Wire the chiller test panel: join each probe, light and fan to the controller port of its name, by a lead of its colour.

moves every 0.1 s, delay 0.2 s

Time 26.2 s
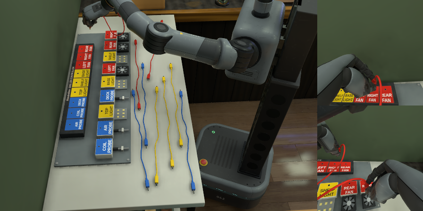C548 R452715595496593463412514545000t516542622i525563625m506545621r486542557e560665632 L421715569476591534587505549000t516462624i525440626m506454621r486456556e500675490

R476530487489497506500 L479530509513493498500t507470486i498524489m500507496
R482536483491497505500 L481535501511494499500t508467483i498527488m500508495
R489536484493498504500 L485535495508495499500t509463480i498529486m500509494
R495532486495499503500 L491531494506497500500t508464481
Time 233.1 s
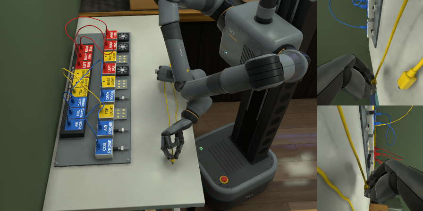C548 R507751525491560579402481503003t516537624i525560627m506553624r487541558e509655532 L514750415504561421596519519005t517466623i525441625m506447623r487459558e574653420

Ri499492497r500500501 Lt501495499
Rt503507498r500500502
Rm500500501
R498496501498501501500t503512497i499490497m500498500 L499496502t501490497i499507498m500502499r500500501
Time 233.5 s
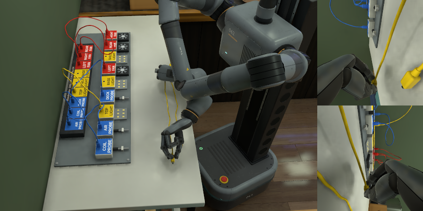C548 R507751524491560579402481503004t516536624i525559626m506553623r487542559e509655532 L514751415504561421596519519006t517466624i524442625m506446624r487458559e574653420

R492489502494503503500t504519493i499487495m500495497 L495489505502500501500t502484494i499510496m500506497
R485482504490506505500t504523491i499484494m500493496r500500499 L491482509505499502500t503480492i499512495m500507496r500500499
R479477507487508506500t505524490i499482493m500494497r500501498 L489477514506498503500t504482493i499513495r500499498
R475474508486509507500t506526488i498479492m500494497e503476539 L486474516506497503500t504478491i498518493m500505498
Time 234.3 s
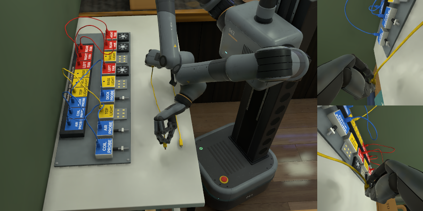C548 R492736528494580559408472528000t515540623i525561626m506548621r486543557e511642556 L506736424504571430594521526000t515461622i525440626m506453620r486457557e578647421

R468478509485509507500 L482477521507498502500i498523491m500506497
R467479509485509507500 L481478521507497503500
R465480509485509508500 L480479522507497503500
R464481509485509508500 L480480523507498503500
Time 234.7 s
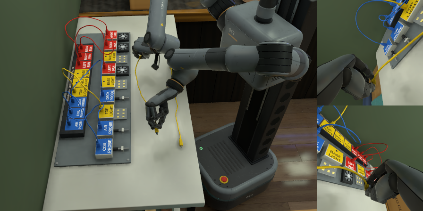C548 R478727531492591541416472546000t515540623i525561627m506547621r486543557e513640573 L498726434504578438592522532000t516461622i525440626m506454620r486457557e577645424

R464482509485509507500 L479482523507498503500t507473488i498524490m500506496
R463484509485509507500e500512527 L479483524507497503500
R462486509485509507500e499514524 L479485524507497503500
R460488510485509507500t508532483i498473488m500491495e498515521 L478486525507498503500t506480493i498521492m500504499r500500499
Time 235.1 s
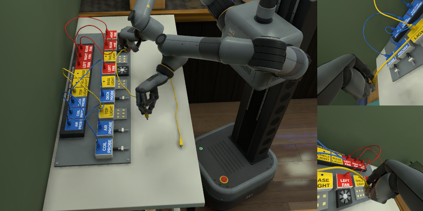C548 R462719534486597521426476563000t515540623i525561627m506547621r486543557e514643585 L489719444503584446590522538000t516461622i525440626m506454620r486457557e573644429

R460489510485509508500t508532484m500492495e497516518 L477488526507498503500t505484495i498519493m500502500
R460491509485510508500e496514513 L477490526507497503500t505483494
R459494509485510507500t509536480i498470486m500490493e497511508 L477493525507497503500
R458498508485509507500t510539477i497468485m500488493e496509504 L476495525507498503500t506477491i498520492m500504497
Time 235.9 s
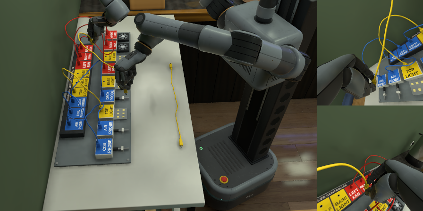C548 R426715540466593483451498587000t515541623i525561627m506547621r486543557e510653593 L469713466499594465584520550000t516462623i525441626m506455621r486457556e559650442

R470536487486508507500 L483517501507498502500
R480540482490506506500 L489520492505498502500t506478491i498521492m500504498
R490538481493504504500 L494521488503499502500t505482493i498518493m500502499
R496532485495502502500 L498518489502500502500
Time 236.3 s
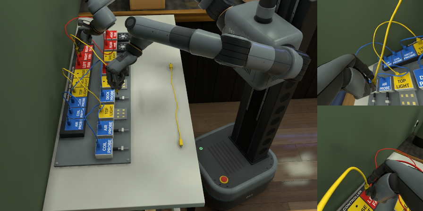C548 R412729536455585471461511591000t515541623i525561627m506547621r486543557e504659586 L461720468497596473582518555000t516463623i525441626m506455621r486457556e555656444

R500526490497501501500 L500516492501500501500
R501519494499501501500t508538478i498470487m500489493 L501513495
R501513498t507532484i498474489m500492495r500500499 L501511498
R500508500t506530486i498475490m500493496 L500506499
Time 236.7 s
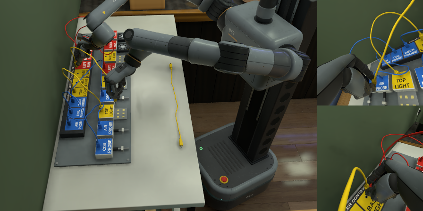C548 R411740530453582468463515592000t515541623i525561627m506547621r486543557e500664581 L461727464495597475581518555000t516463623i525441626m506455621r486457556e554659442

hold
hold
R501499499
L501500500
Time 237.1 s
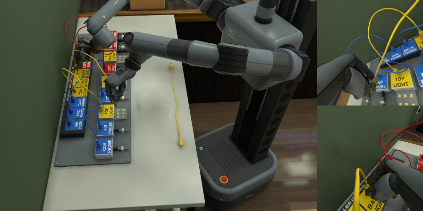C548 R411742531453582468463514592000t515541623i525561627m506547621r486543556e500665580 L460729464495597475581518555000t516463623i525441626m506455621r486457556e554660442

hold
R500500499
R501501498
R501503497500500501500
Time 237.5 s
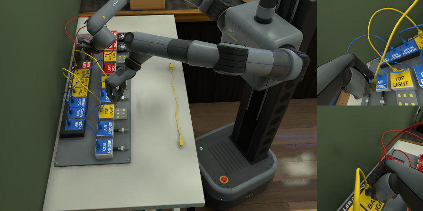C548 R411742530453582468463514592000t515541623i525561627m506547621r486543556e500665580 L461729464495597475581518555000t516463623i525441626m506455621r486457556e554660442

R501504497
R501505498501500501500
R501504499
R501504500
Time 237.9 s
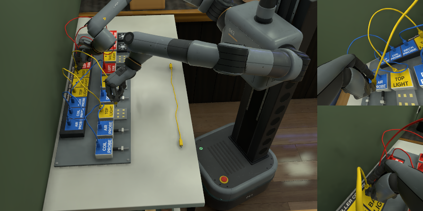C548 R411744529452582469463513592000t515541623i525561627m506547621r486543556e499665579 L461729464495597475581518555000t516463623i525441626m506455621r486457556e554660442

R500503500
R500504500
R500505500
R500506500t507532483i498474489m500492495r500500501
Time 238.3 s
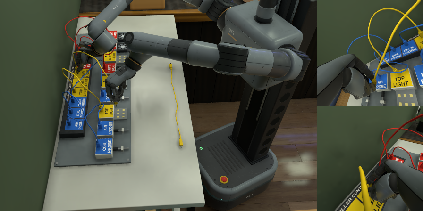C548 R411745529451582469463513592000t515541623i525561627m506547621r486543556e499666579 L461729464495597475581518555000t516463623i525441626m506455621r486457556e554660442

R500506500t507536480i498472488m500490494
R500506500t508539476i497470486m500488492
Rt508540475i497468485m500487491 Lt506482494i498519493
hold
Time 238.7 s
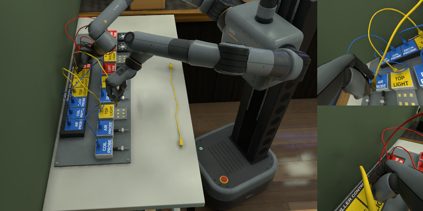C548 R411746529451581469463513592000t515541623i525561627m506547621r486543556e499666578 L461729464495597475581519555000t516463623i525441626m506455621r486457556e554660442

Rm500487492
hold
R500504499500505499500
R500504498500510499500
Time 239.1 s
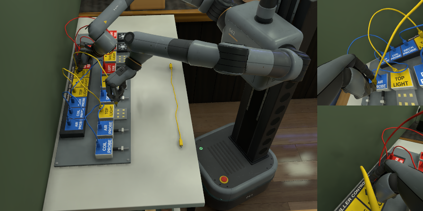C548 R411746529451581469463513592000t515542623i525561627m506547621r486543557e499666578 L461729464495597475581518555000t517463624i525441626m506455621r486457556e554660442

R500504497500513499500
R500504497500514499500
R500504498500510499500
L499500500
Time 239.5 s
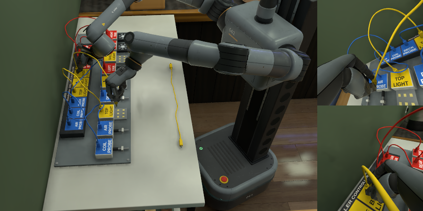C548 R411746529447581477479513597000t515542623i525561627m506547621r486543557e497668573 L461729464495597475581518555000t517463624i525441626m506455621r486457556e554660442

hold
hold
hold
R500505499500499500500t510545469i497464482m500484489
R500507500500494500500t511546468
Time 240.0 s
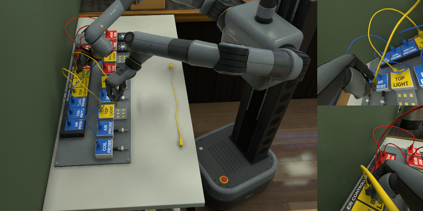C548 R411746529446582479483513598000t515542623i525561627m506547621r486543557e497668571 L461729464495597475581518555000t517463624i525441626m506455621r486457556e554660442

R500509501500488499500i497463481m500483488
R500511502500485499500
R501512501500486499500t511546467e503498512
R501512499500496499500
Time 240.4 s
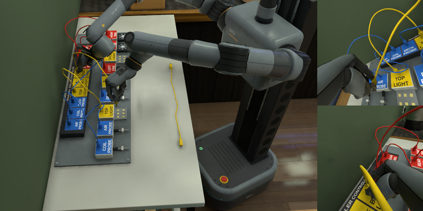C548 R411746529448581473472513595000t515542623i525561627m506546621r486543557e498667576 L461728464495597475581519555000t517463624i525441626m506455621r486457556e554660442

R501510497500508498500
R501511496500514498500
R501511497500513498500
R501512498500503498500
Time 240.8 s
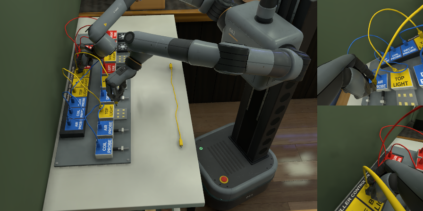C548 R411748529448581473472513595000t515542622i525561627m506546621r486543557e497667573 L461728464495597475581519555000t517463624i525441626m506455621r486457556e554660442

R501512500501492498500
R500512501500486498500
R500512501500485498500
R501509501500490498500
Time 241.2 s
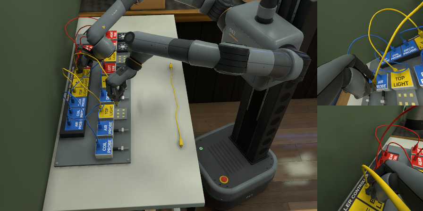C548 R411748529447581474472513595000t515543622i525562627m506546621r486543557e498667575 L461728464495597475581519555000t517463624i525441626m506455621r486457556e554660442

R501505500
R501502499
R501499499
R501498499
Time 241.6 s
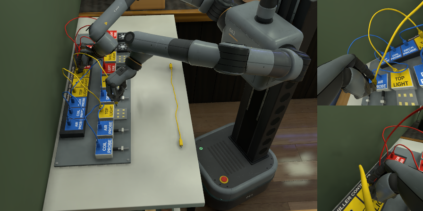C548 R411748529451581468461513591000t515542622i525562627m506546621r486543557e499666578 L461729464495597475581518555000t517463624i525441626m506455621r486457556e554660442

R501497500
hold
hold
R502497499500506500500
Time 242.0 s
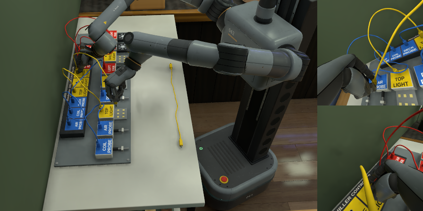C548 R411747529452582468461513591000t515542622i525562627m506546621r486543557e499666579 L460729464495597475581518555000t517463624i525441626m506455621r486457556e554660442

R502497498500512500500
R502497497500514500500 L501500500501500500500
R502498497500513500500
R502498498500508500500
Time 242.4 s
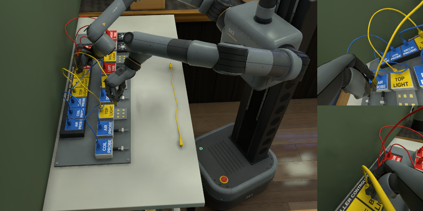C548 R411747529448582475474513596000t515542622i525562627m506546621r486543557e498667574 L460729464495597475581518555000t517463624i525441626m506455621r486457556e554660442

hold
hold
R502499500t509539476i497469486m500487491
R501500499t503516494i499488497m500495497 L501499499
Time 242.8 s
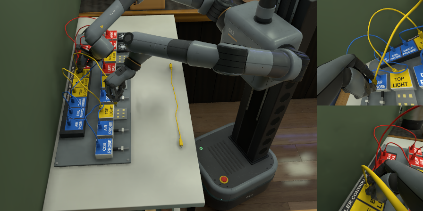C548 R411747529447582478481513597000t515542622i525562627m506546621r486543557e497668572 L460729464495597476581518555000t517463624i525441626m506455621r486457556e554660441

Rt500499500i500501500m500501500
Rm500501500
R501501500t499499500i500501500m500501500
R502499501t499499499i500501499m500502500
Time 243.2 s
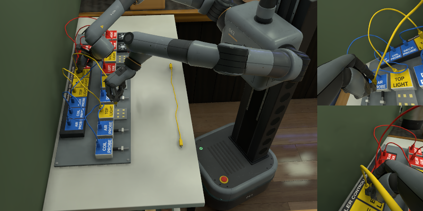C548 R412747528447582478481513597000t516540623i525565628m506547621r486543557e497668572 L460729464495597476581518555000t517463624i525441626m506455621r486457556e554660441

R507492504t499496500i500503499m500506501r500500501 L501499503501499500500
R512482507501499500500t500490500i501505497m500513502r500499505 L501497506503499501500
R514469510502497499500i500501497m500513503 L500492514508499503500
R513461513503496498500i500498498m500510502r500499505e513478520 L499489521513499504500
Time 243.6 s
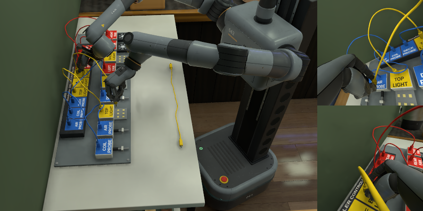C548 R414744530447582478480513597009t515536623i525568626m506554622r487543558e498665575 L460728465495597478581517556000t517463624i525441626m506455621r486457556e554660441

R510458514504495497500t501497501i500497500r500499505 L498488526516498505500
R509459515505494497500r500499504 L498489527518498505500
R508460515505494497500i500498500r500499503 L496489529519498505500
R509461515505493496500m500501501 L494489530518497506500
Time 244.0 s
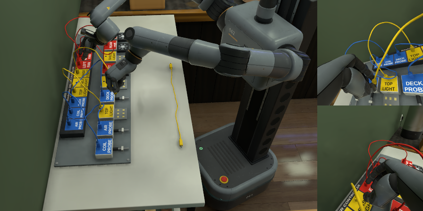C548 R419726536451585479473508596019t516529624i525566625m506564624r487541565e504657584 L459724476488599499578510561000t517463624i525441626m506455621r486457556e555660440

R514463515506491495500i500499500 L491491533518497506500t504482494i498520492
R519465517508490495500r500500501 L488493534518498505500t504480492i498521491m500502498
R527471523509489495500 L484496535518498505500
R535480528510488494500 L481500535516498505500t506476490i498522490m500504497r500500501
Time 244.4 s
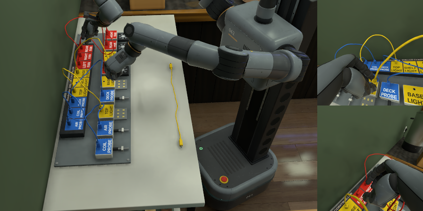C548 R425711543459590482462501592019t517529624i525565625m506565625r487540566e511653595 L455720491480595525575499566000t516463624i524441626m506455621r486457556e553663441

R539491531510487494500 L481505531513498504500t507472487i498524488m500506496
R540499532509487494500 L483508525510499504500t507468484i498526487m500508495
R541502533509489494500 L486512518508499503500t508465482i498529486m500509494
R541501534509489494500 L489515513506499502500t508462479i498531484m500510493
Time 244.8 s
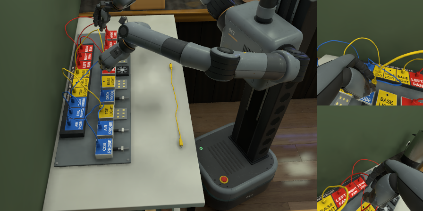C548 R441705556470595488445493583019t517529624i525564625m506565625r487540567e523658612 L446721504473587542574491567000t516462623i525441626m506456620r486457557e548670447

R540498535509489494500 L492518510505499502500t508465481i498530485m500508494
R539495536509489494500 L494520508504499502500t507472487i498527488m500505497r500500499
R538491536509489494500 L496521506504500502500t504475489i498521493m500503499r500499498
R537489535509490494500 L497522504503500501500t503480492i499518494m500501500
